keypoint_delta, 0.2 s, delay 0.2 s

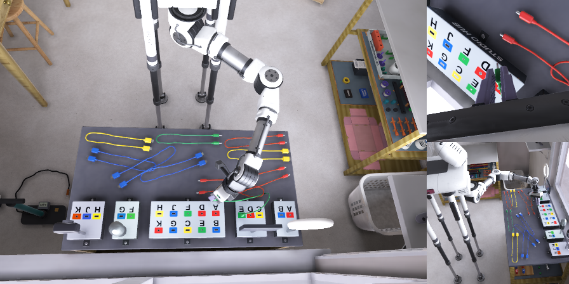R 114 1103 240, -39 91 -12, 62 35 70, 11. Base. Camera 1980, 9 92 39, 99 -10 0

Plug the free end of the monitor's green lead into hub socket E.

R452482474557513474554502447 B500500500
